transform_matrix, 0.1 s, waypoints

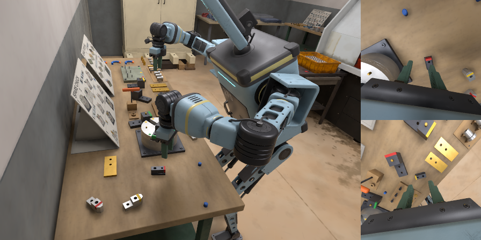R 379 -433 183, 0 -1 -100, -67 -74 0, 39. L 475 198 88, -1 0 -100, 61 79 -1, 42. Base. Camera 672 862 661, -29 -80 -53, -95 29 8
right matrix: 0.744 -0.668 0.004 0.379 -0.668 -0.744 -0.007 -0.433 0.008 0.002 -1.000 0.183; gripper: 0.039
left matrix: -0.793 0.609 -0.012 0.475 0.609 0.793 0.000 0.198 0.010 -0.007 -1.000 0.088; gripper: 0.042
base: 0.000 0.000 0.000

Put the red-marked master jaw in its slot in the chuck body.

right matrix: 0.752 -0.659 0.003 0.379 -0.659 -0.752 0.001 -0.433 0.002 -0.003 -1.000 0.183
left matrix: -0.982 0.190 -0.005 0.497 0.190 0.982 0.000 0.218 0.005 -0.001 -1.000 0.050
base: 0.001 0.000 0.000
